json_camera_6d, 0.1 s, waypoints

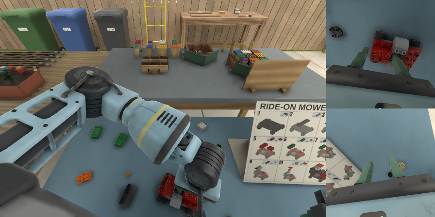R 345 286 330, 1 73 68, -37 64 -68, 41. L 89 270 444, 0 73 68, -93 -25 27, 62. Base. Head 20 43. Camera 1297, 0 -73 -68
{"right": {"position": [0.345, 0.286, 0.330], "rotation": [0.931, 0.244, -0.272, -0.366, 0.636, -0.679], "gripper": 0.041}, "left": {"position": [0.089, 0.270, 0.444], "rotation": [-0.372, 0.633, -0.679, -0.928, -0.252, 0.273], "gripper": 0.062}, "base": [0.000, 0.000, 0.000], "head": [0.346, 0.751]}

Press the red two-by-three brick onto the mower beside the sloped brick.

{"right": {"position": [0.345, 0.286, 0.330], "rotation": [0.930, 0.246, -0.273, -0.367, 0.640, -0.675], "gripper": 0.041}, "left": {"position": [0.089, 0.270, 0.444], "rotation": [-0.372, 0.634, -0.678, -0.928, -0.250, 0.275], "gripper": 0.086}, "base": [0.000, 0.000, 0.000], "head": [0.346, 0.751]}
